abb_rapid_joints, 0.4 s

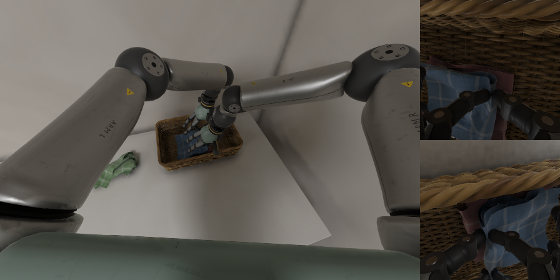R joints 103 16 -116 102 -47 -2 69, 530 42 64, 17 30 -94, -31 92 24, 0, tips 0 -13 144, 23 77 145, 0 5 144, -23 78 145. L joints 102 -11 -138 52 -71 37 -103, 627 70 63, -7 22 -97, 30 -92 -24, 0, tips 0 11 143, 23 -80 145, 0 -7 144, -23 -84 143. Torso joints 695. Base. Camera 131 3 614, 61 3 -79, 4 -100 0
T_ROB_R: MoveAbsJ [102.5,15.6,-116.1,102.1,-47.0,-2.0,69.3], vmax, fine, tool0;
T_ROB_R: g_MoveTo 0.0;
T_ROB_R: Set_thumb [0.0,-12.6,144.0];
T_ROB_R: Set_index [23.0,77.5,145.4];
T_ROB_R: Set_middle [0.0,5.2,144.3];
T_ROB_R: Set_ring [-23.0,77.7,145.4];
T_ROB_L: MoveAbsJ [102.3,-10.6,-137.5,51.7,-71.1,36.8,-102.5], vmax, fine, tool0;
T_ROB_L: g_MoveTo 0.0;
T_ROB_L: Set_thumb [0.0,10.8,143.3];
T_ROB_L: Set_index [23.0,-80.0,144.6];
T_ROB_L: Set_middle [0.0,-6.7,144.5];
T_ROB_L: Set_ring [-23.0,-84.0,143.1];
Set_torso [694.5];
Set_base [0.0,0.0,0.0];

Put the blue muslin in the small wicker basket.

T_ROB_R: MoveAbsJ [101.8,16.4,-116.4,102.1,-46.1,-2.3,68.3], vmax, fine, tool0;
T_ROB_R: Set_thumb [0.0,-4.2,140.4];
T_ROB_R: Set_index [23.0,77.1,145.6];
T_ROB_R: Set_middle [0.0,-5.7,139.2];
T_ROB_R: Set_ring [-23.0,77.9,144.9];
T_ROB_L: MoveAbsJ [101.4,-12.1,-138.6,49.7,-71.1,37.5,-102.8], vmax, fine, tool0;
T_ROB_L: Set_thumb [0.0,4.5,140.6];
T_ROB_L: Set_index [23.0,-80.5,144.2];
T_ROB_L: Set_middle [0.0,3.5,139.8];
T_ROB_L: Set_ring [-23.0,-88.7,139.8];
Set_base [-0.2,0.0,0.0];
